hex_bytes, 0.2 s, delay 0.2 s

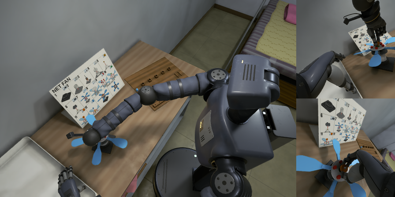R -220 935 409, 0 100 0, 0 0 100, 21, tips 15 29 124, 24 65 125, 6 65 124, -10 43 56, -22 42 51. L -292 937 181, -10 82 56, 60 50 -62, 96, tips 15 12 123, 21 -106 124, 4 -106 125, -12 -107 122, -28 -104 102. Base. Camera 1088, 4 82 57, 100 -5 0

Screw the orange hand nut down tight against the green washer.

80080080080280348AAFC7FE7CA8048028318027FF82F803800800800800800800800800800800800800000800800800800800800800800800800800800800800800800800800
